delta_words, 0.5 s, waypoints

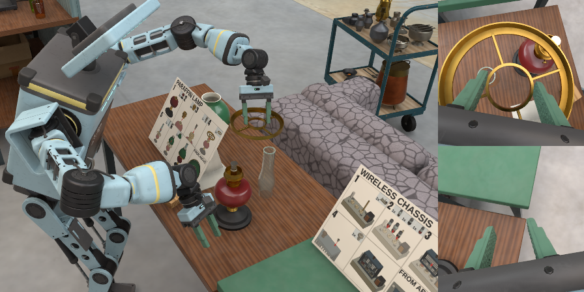R -8 1072 1007, 42 85 -32, -59 -1 -81, 46. L 144 928 1416, 6 86 -50, -100 1 -9, 67. Base. Camera 1257, 1 59 81, 100 -1 0

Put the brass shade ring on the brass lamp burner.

R up 1 L left 66 down 35 near 117 ccw 1 close 13 B500500500
